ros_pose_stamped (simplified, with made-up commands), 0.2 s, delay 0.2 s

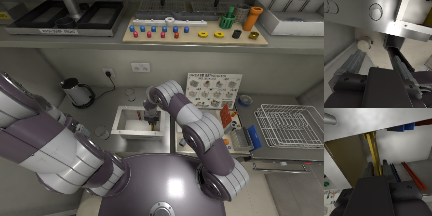R 416 80 108, 0 0 -100, 2 100 0, 29. L 219 400 357, 1 0 -100, 0 -100 0, 94. Base. Camera 13 4 901, 55 1 -83, 3 -100 0
right_pose: {position: {x: 0.4158, y: 0.0804, z: 0.1081}, orientation: {x: 0.008, y: 1.000, z: -0.001, w: 0.000}}
right_gripper: {position: 0.0285}
left_pose: {position: {x: 0.2189, y: 0.4003, z: 0.3572}, orientation: {x: 1.000, y: 0.000, z: 0.003, w: 0.002}}
left_gripper: {position: 0.0940}
base: {forward: 0.0000, left: 0.0000, turn_left: 0.000}

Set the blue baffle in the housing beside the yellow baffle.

right_pose: {position: {x: 0.4161, y: 0.0805, z: 0.1382}, orientation: {x: 0.008, y: 1.000, z: -0.001, w: 0.000}}
right_gripper: {position: 0.0320}
left_pose: {position: {x: 0.2187, y: 0.4004, z: 0.3571}, orientation: {x: 1.000, y: 0.000, z: 0.003, w: 0.002}}
base: {forward: 0.0000, left: 0.0001, turn_left: 0.000}
